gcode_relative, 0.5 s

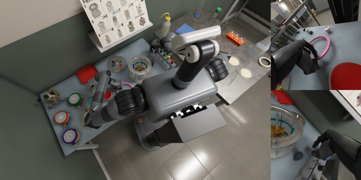R 546 -156 175, 1 0 -100, 86 51 1, 1, tips 17 34 124, 25 59 125, 6 44 75, -13 40 66. L 388 246 24, -1 0 -100, 29 96 0, 0, tips 17 -36 108, 25 -55 110, 6 -44 66, -13 -41 58. Base. Camera -102 236 1043, 38 -12 -92, -34 -94 -2

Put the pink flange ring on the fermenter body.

T1 G91 G1 X0.0 Y0.0 Z0.0 A0.0 B0.0 C0.0 S1.7
T2 G91 G1 X3.7 Y3.8 Z94.9 A0.1 B-0.1 C10.9 S0.0
T2 M100 (index) 0.0 0.1 -1.2
T2 M100 (middle) 0.0 -0.5 -2.6
T2 M100 (ring) -0.2 -2.4 -1.7
